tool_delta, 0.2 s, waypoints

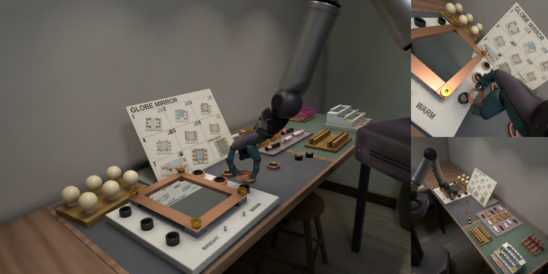R 91 363 772, 0 100 0, -85 0 52, 40, tips 15 18 124, 24 73 126, 6 73 126, -10 42 56, -22 42 51. Base. Camera 436, -2 31 95, 100 6 0

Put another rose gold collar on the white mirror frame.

R521491507500500499486t501517497i499492498m500492497r500499501l501499501 B500500500
